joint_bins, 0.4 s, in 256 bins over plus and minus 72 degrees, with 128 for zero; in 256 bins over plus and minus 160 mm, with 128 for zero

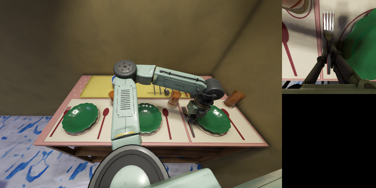R joints 0 101 90 120 -100 -85 75, 430 -367 19, 0 0 -100, -25 -97 0, 7. Torso joints 584. Base. Head -14 47. Camera 233 -19 533, 66 -17 -73, -24 -97 0

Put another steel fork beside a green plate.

128 128 128 128 128 128 128 42 128 128 128 128 128 128
